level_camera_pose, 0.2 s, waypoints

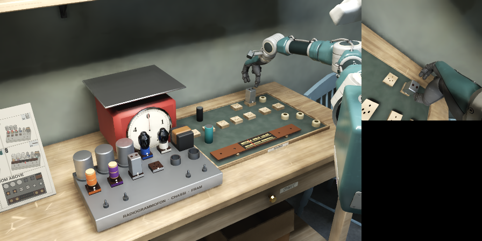R 290 657 1496, 1 100 1, -49 0 87, 47, tips 15 16 124, 23 78 125, 7 78 125, -10 40 66, -21 39 59. Base. Camera 779, -1 49 87, 100 3 0
R573664624501600501451500587047t500500500i500500500m500500500r500500500l500500500 B500500500

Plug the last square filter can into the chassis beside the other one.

R572665624501600501451499587047l500501499
